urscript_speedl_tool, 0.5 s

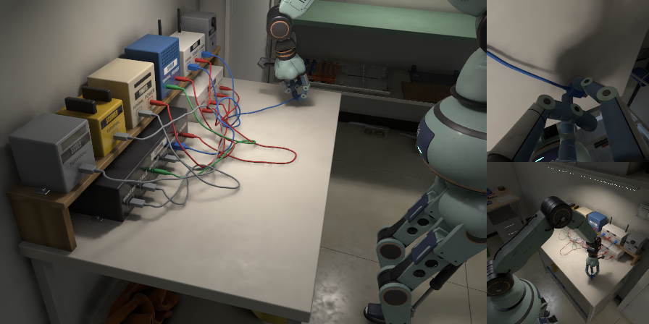R 186 533 1229, 30 93 20, 78 -36 51, 25, tips 0 28 103, 15 8 150, -14 7 150. Base. Camera 565, 2 54 84, 100 -4 0

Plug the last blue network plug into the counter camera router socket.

speedl(in_tool([0.001, 0.002, -0.034, 0.00, 0.00, 0.00]), a=5)
rq_move(238)
set_thumb([0.000, 0.000, 0.000])
set_index([0.000, 0.000, 0.000])
set_middle([0.000, 0.000, 0.000])
set_base([0.000, 0.000, 0.000])
